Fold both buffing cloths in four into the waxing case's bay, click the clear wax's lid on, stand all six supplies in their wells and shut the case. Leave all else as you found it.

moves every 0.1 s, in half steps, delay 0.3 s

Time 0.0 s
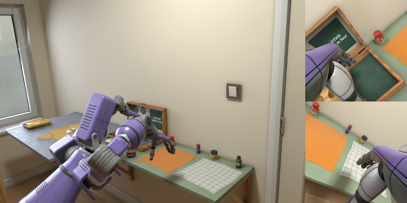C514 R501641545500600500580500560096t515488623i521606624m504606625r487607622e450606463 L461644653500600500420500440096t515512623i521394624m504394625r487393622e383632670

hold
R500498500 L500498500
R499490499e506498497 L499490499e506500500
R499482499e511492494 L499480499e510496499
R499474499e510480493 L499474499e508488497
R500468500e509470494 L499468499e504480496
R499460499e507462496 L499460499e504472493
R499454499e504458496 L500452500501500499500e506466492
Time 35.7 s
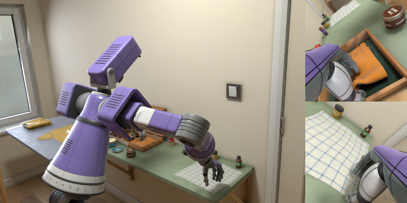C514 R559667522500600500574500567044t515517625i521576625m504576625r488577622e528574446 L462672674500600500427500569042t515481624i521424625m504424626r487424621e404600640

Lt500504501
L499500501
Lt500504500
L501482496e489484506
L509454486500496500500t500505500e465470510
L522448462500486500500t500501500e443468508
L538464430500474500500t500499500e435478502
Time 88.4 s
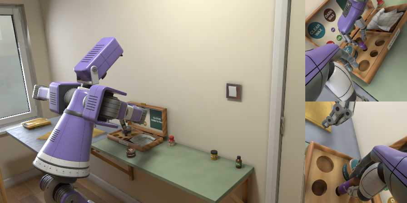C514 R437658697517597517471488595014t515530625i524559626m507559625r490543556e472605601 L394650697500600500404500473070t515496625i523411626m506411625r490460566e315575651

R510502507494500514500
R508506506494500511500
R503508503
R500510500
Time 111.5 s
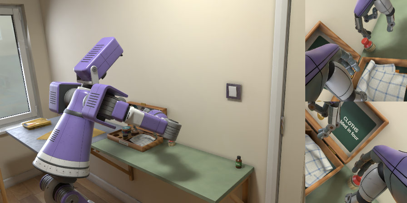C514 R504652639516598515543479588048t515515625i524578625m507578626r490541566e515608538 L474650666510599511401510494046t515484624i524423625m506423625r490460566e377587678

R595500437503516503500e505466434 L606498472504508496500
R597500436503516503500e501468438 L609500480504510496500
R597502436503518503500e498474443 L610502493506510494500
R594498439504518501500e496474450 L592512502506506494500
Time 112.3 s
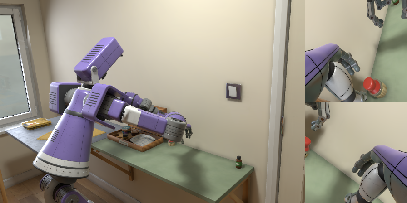C514 R544652613516597516564478573048t515515625i524578625m507578626r490541566e517596512 L518652657516597517401515507046t515484624i524423625m506422625r490460566e416590666

R594500439503518503500 L499500501500500500500
R595500437503516503500
R597500436503516500500
R595500437503518500500
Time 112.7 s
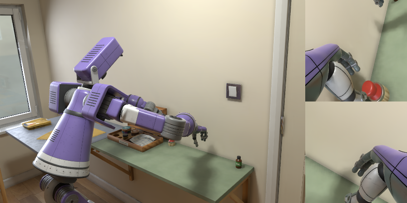C514 R565652599516597516573478564048t515515625i524578625m507578626r490541566e516592506 L520655658517597517402516508046t515484624i524423625m506422625r490460566e417591665

R594500439503518503500
R594500439503516503500e508492517
R595500437503516500500
R583508444503516500500
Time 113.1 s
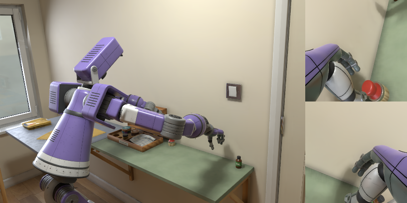C514 R585652586516597517581478554048t515515625i524578625m507578626r490541566e516591506 L520655658517597517402516508046t515484624i524423625m506422625r490460566e417591665

R563522458503512500500
R538524476500508500500
R517514489500504500500
hold
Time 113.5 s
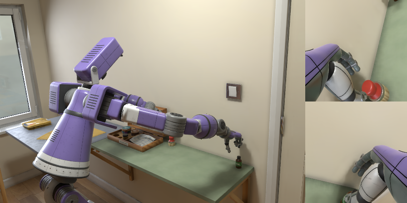C514 R604654574516597517587478544048t515515625i524578625m507578626r490541566e518592513 L520655658517597517402516508046t515484624i524423625m506422625r490460566e417592665

hold
hold
L501524501t500495500i500505500m500505500
L501548501
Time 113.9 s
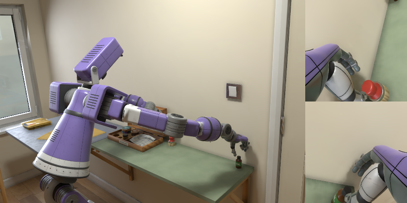C514 R608656572516597517588478542048t515515625i524578625m507578626r490541566e518594515 L520655658517597517402516508046t515484624i524423625m506422625r490460566e417592665

L499560501t500495500i500505500m500505500
R500500500 L500550503t500496500i500505500m500505500
L500530500t500496500i500505500m500505500
Lt500496500i500505500m500505500
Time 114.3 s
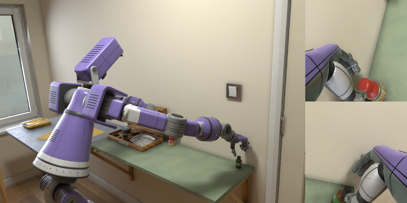C514 R608656572516597517588478542048t515515625i524578625m507578626r490541566e518594515 L520662658517597517402516508038t515480624i524427625m506427625r490460566e418596663

L500502500t500496500i500505500m500505500
Lt500495500i500505500m500505500
Lt500500499i500505500m500499500
Lt500496499i500502499m500502499r500500499
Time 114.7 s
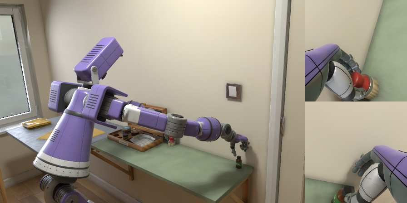C514 R608656572516597517588478542048t515515625i524578625m507578626r490541566e518594515 L520667658517597517402516508028t515475625i524433625m506433625r490460566e419599662

Lt501490498i499503499m500504498r500500498
Lt501486497i499504498m500506498r500500497
Lt501490498m500504499r500500497
Lt501490498i499505499m500505499r500500497
Lm500506498r500500497
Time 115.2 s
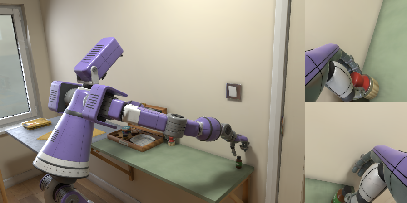C514 R608656572516597517588478542048t515515625i524578625m507578626r490541566e518594515 L520668658517597517402516508024t515473624i524435625m506434625r490460564e419599662

Li499506499r500500497
L500494500t501489497r500500497
L501468501r500499497
L501436501t501488497e494460517
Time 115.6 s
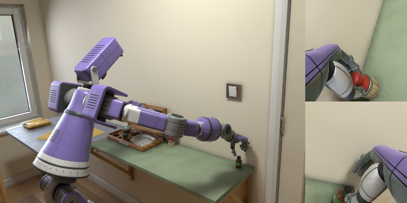C514 R608656572516597517588478542048t515515625i524578625m507578626r490541566e518594515 L520668658517597517402516508024t515473624i524435626m507434625r490460560e419599662

L497418500t501487497i499506498r500499498e493448521
L492412497m499506498r500499499e486446522
L470420495499500501500t501486496i499507498m499507498r500499499e470452529
L446432494497500503500r500499499
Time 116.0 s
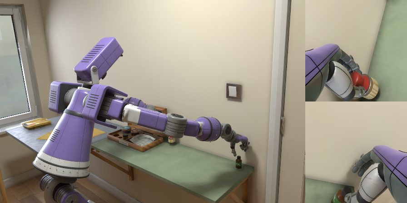C514 R608656572516597517588478542048t515515625i524578625m507578626r490541566e518593515 L520656658517597518402516508023t515473624i524436625m507435625r490459557e417592665

L419458501496500504500r500499499
L401484510494500506500
L396500526494500506500
L395502538493500507500e401480530
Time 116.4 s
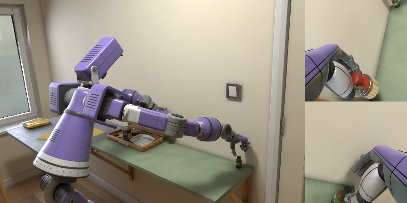C514 R608656572516597517588478542048t515515625i524578625m507578626r490541566e518593515 L509642657516597516401515508023t515473624i524436625m506435625r490458556e407584672

L399502546493502507500
L402500548494502506500
L403502553494500506500
L405502554494500506500
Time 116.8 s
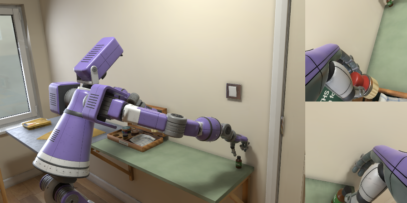C514 R608656572516597517588478542048t515515625i524578625m507578626r490541566e518593515 L487642664512598512401512507023t515473624i524436625m506435625r490457556e386581678

L405502557494500506500
L406500556494500506500e418484491
L405500557496500507500
L407502554496500507500
